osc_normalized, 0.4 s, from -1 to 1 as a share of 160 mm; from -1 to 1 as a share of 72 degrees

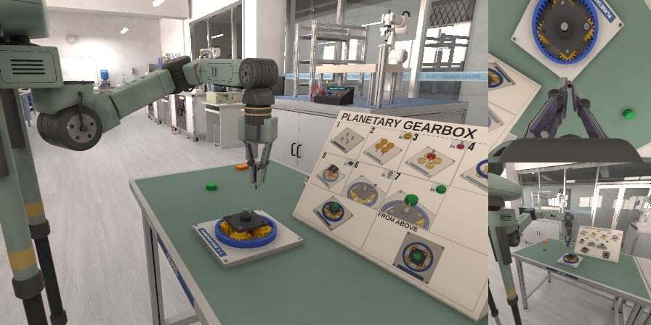R 614 -236 112, 0 0 -100, -63 78 0, 8. Base. Camera 232 -858 354, 47 84 -27, 87 -49 0

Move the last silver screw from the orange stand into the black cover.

[-0.218, -0.488, -0.099, 0.000, -0.002, 0.259, 1.00, 0.000, 0.000, 0.000]
